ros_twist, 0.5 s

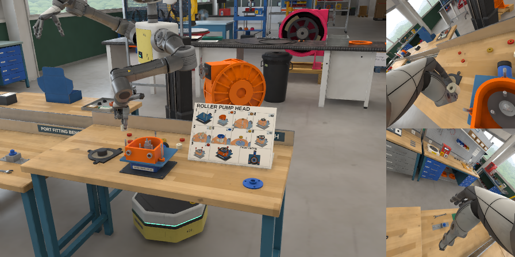R 672 58 1465, 0 0 -100, 100 0 0, 104, tips 9 -10 133, 25 112 135, 7 113 135, -11 113 131. L 492 509 1065, 1 -1 -100, 18 98 -1, 14, tips 15 -31 134, 16 -74 135, 7 -49 68, -11 -47 60. Base. Camera 1055 2022 1638, -50 -79 -35, -84 54 -2

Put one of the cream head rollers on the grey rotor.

right_twist: {linear: {x: 0.000, y: 0.000, z: 0.000}, angular: {x: 0.00, y: 0.00, z: 0.00}}
right_gripper: {position: 0.104}
right_thumb: {thumb_x: 0.000, thumb_y: 0.000, thumb_z: 0.000}
right_index: {index_x: 0.000, index_y: 0.000, index_z: 0.000}
right_middle: {middle_x: 0.000, middle_y: 0.000, middle_z: 0.000}
right_ring: {ring_x: 0.000, ring_y: 0.000, ring_z: 0.000}
left_twist: {linear: {x: -0.072, y: 0.142, z: -0.051}, angular: {x: 0.00, y: 0.00, z: -0.44}}
left_gripper: {position: 0.000}
left_thumb: {thumb_x: -0.002, thumb_y: 0.000, thumb_z: 0.000}
left_index: {index_x: 0.000, index_y: 0.000, index_z: 0.000}
left_middle: {middle_x: 0.000, middle_y: 0.000, middle_z: 0.000}
left_ring: {ring_x: 0.000, ring_y: 0.000, ring_z: 0.000}
cmd_vel: {linear: {x: 0.000, y: 0.000}, angular: {z: 0.000}}
